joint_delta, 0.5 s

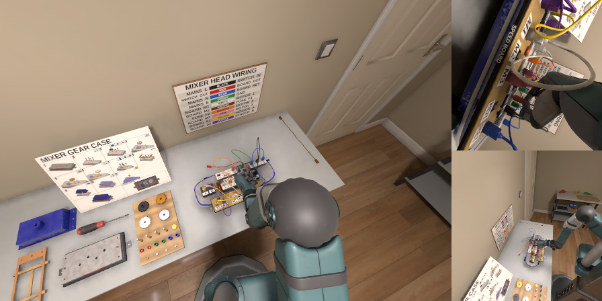R joints -88 52 124 -66 -77, 107 563 125, 61 68 -41, -76 65 -4, 0, tips 18 44 107, 19 55 108, 6 46 62. Torso joints 738. Base. Head 82 58. Camera -51 241 855, 7 52 -85, 99 -14 0

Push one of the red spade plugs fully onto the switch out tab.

R501502497501500500t506527476i506476479m500500500 B500500500
